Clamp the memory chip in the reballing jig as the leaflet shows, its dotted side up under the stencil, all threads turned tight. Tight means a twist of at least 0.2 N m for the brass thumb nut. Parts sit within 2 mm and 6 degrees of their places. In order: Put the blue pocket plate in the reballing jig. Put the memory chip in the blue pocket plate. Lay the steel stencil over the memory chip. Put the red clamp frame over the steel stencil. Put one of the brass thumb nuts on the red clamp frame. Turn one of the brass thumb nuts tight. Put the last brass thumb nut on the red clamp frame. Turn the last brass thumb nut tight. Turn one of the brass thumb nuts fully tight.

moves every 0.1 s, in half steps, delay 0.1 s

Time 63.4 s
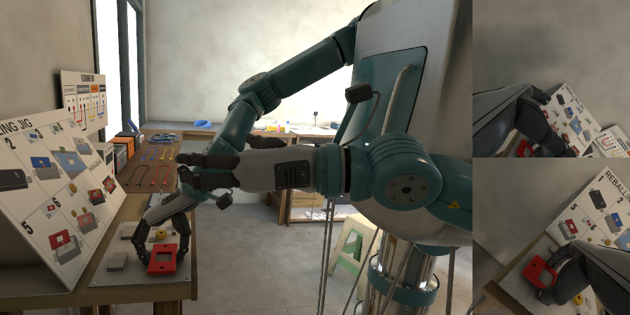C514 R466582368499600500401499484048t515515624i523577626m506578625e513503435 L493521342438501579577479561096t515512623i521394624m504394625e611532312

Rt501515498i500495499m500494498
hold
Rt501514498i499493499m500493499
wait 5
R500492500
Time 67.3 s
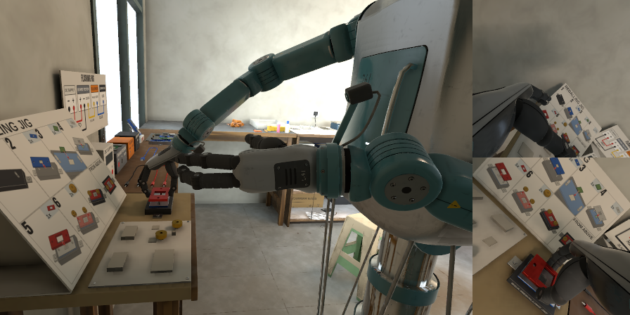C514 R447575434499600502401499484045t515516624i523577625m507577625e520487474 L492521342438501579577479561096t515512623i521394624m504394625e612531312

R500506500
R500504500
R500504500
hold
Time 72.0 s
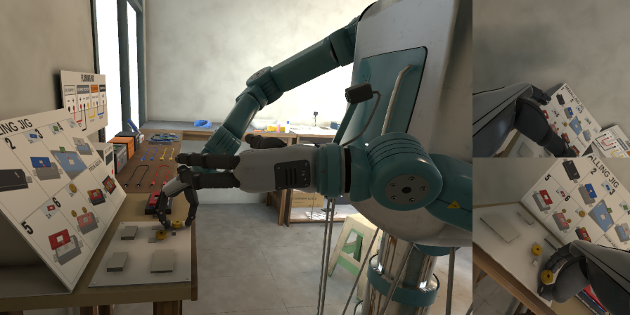C514 R466582403500600500401500484034t515522624i524571625m506571625e519498465 L493521342438501579577479561096t515512623i521394624m504394625e611532312

hold
Rt500505500i500495500m500494500
Rt500511500i500489500m500489500
Rt500506500i500493500m500494500
Rt500504499i499498499m500498499
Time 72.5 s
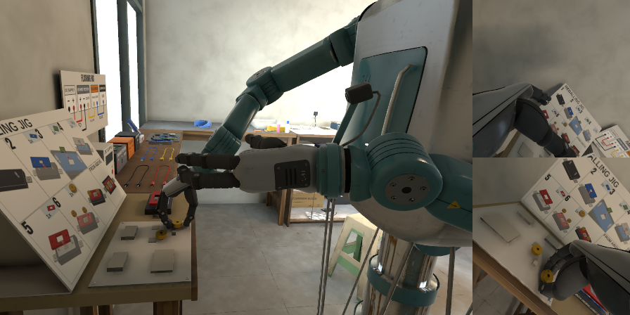C514 R466582403500600500401500484021t515528624i524565626m506565626e519498465 L493521342438501579577479561096t515512623i521394624m504394625e611532312

Rt501507498i499498499m500498498
Rt501510498i499497499m500496498
hold
Ri499495499m500495499
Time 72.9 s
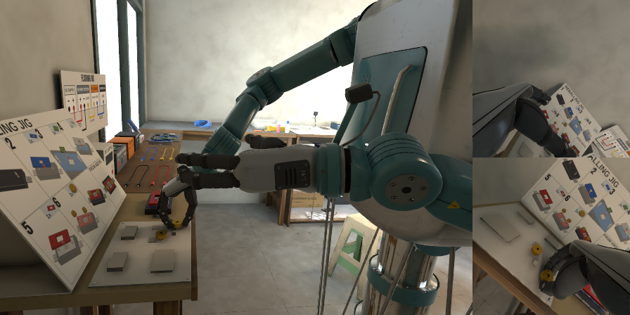C514 R466582403500600500401500484020t515530624i524565625m506565625e519498465 L493521342438501579577479561096t515512623i521394624m504394625e611532312

Rt500509498i499494499
hold
hold
hold
hold
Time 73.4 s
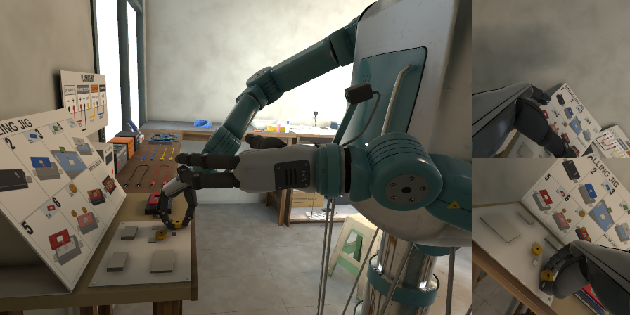C514 R466582403500600500401500484019t515530624i523565626m507564625e519498465 L493521342438501579577479561096t515512623i521394624m504394625e611532312

hold
R500492500
R500478500
R494460510
R485446529
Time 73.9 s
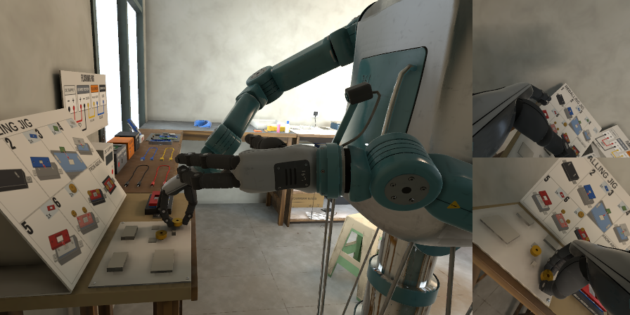C514 R466580403499600500401500484019t515530624i523565626m507564625e519497465 L492521342438501579577479561096t515512623i521394624m504394625e611532312

R472452557e504454540
R459474582e510458540
R452492596e513468535
R450496600e513474529
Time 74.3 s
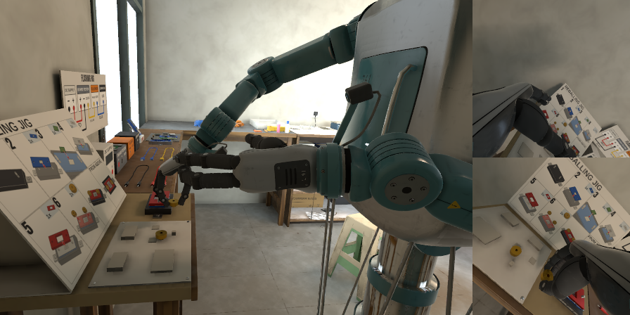C514 R460571414500600500401500484019t515530624i523565626m507564625e520489473 L493521342438501579577479561096t515512623i521394624m504394625e611532312

R452498598e509478524
R454498594e505480516
R459500580e500484508
R470504557
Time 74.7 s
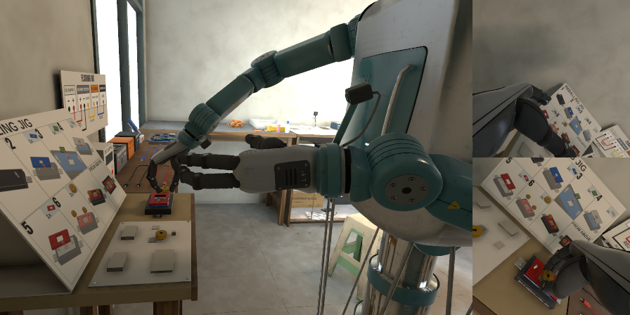C514 R450571434500600500401500484019t515530624i523565626m507564625e522484478 L493521342438501579577479561096t515512623i521394624m504394625e612532312

R483510535
hold
hold
hold
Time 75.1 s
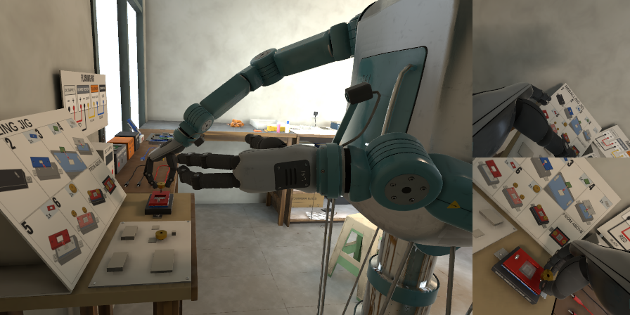C514 R446572443500600500401500484019t515530624i523565626m507564625e522483478 L493521342438501579577479561096t515512623i521394624m504394625e612532312

R500500500
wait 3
R500502500
R500504500
R500506500
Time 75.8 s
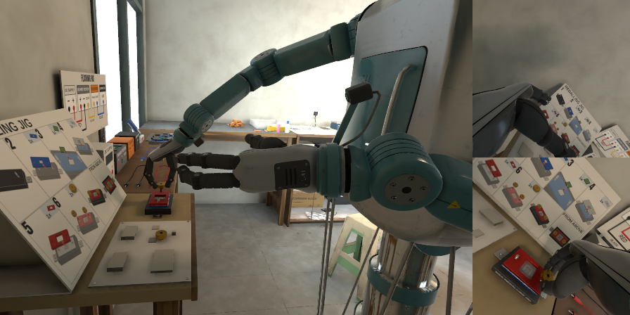C514 R446572443500600500401500484019t515530624i523565626m507564625e522483478 L493521342438501579577479561096t515512623i521394624m504394625e611532312

R500506500
R500506500
R500506500
R500506500
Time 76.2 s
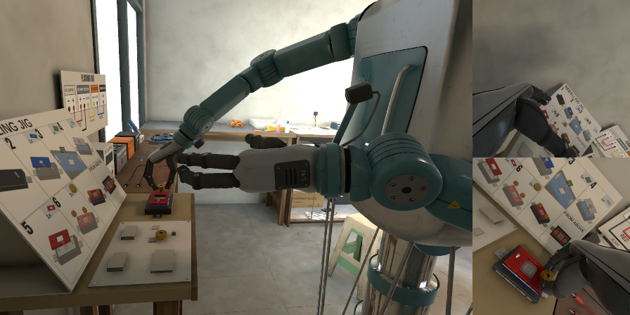C514 R446573443500600500401500484019t515530624i523565626m507564625e522484477 L493521342438501579577479561096t515512623i521394624m504394625e611532312

R500506500500508500500
R500506500500540498500
R500502500500574500500
R500502500500592502500e489532468
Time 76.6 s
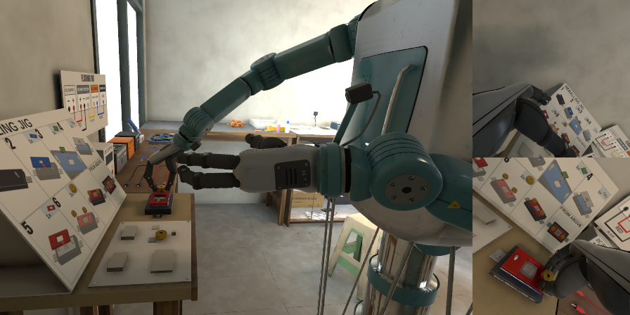C514 R446574443501600500400501503019t514530624i523564626m507564625e522486476 L493521342438501579577479561096t515512623i521394624m504394625e611532312

R500500500500598502500
R500500500500598500500
R502502500500592500500
R502502500502560500500e478512451
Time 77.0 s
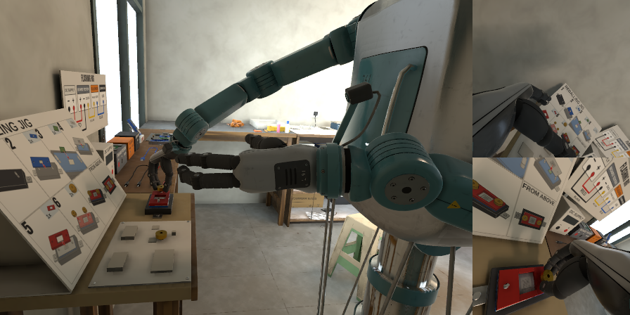C514 R446574443500600499424500565019t514530624i523564626m507564625e519493468 L493521342438501579577479561096t515512623i521394624m504394625e612532312

hold
hold
hold
R500500500500512500500t501505499i500498499m500498499
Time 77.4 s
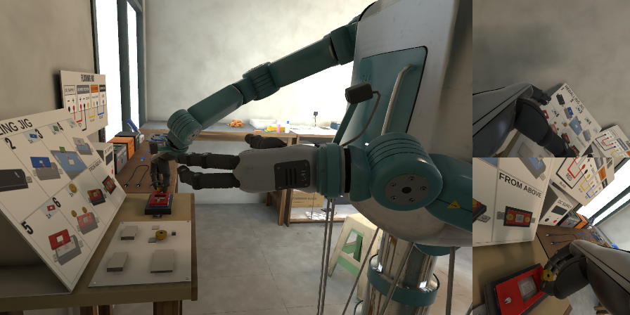C514 R446574443499600500437500578019t514530624i523564626m507564625e516494462 L493521342438501579577479561096t515512623i521394624m504394625e612532312

R500498498500522500500t499500500i500499500m500500501
R500498498500524500500t500499500i500501500m500501500
Rt500498500i500502500m500501500
R500500500500466500500t501498500i500502500m500502499
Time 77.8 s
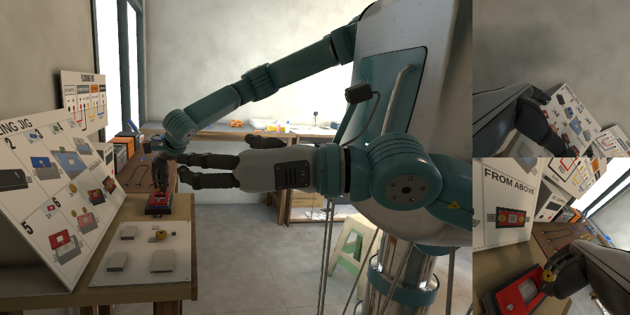C514 R446574442499600500448500586022t513528624i524565626m507566626e515495459 L492521342438501579577479561096t515512623i521394624m504394625e612532312

R500500500500418500500t500497500i500503500m500503500
R500500502500392500500t501492500i500508500m500508499e533470581
R500500502500388500500t501492500
R502498500500388500500
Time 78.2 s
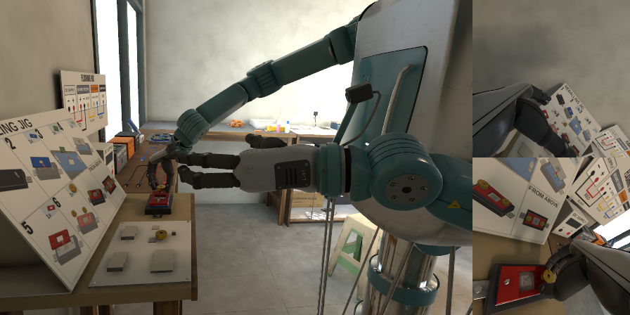C514 R446574443500600500406500535036t514522624i524573626m507573625e521490472 L493521342438501579577479561096t515512623i521394624m504394625e611532312

R504500500498394498500e509460536
R504496504498430500500
R508494508498472502500
R519498527
